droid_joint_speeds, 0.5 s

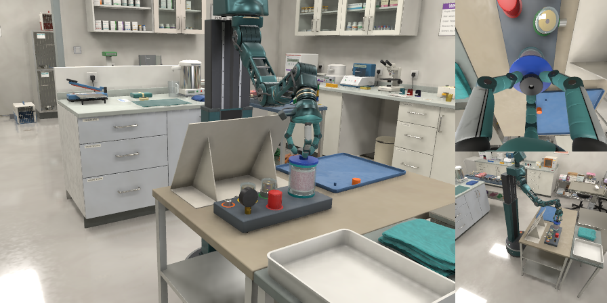R joints 6 47 71 -12 -80 -164, 662 -85 183, 0 0 -100, -91 41 0, 36, tips 0 -26 153, 22 13 153, -23 13 154. Torso joints 740. Base. Camera 1678 -804 508, -88 40 -26, 41 91 1

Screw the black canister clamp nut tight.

[-0.14, 0.44, -0.96, -0.87, -0.51, 1.92, 0.88, 0.000, 0.011, -0.006, -0.017, -0.009, -0.009, 0.017, -0.009, -0.009, 0.000, 0.000, 0.000, 0.000]
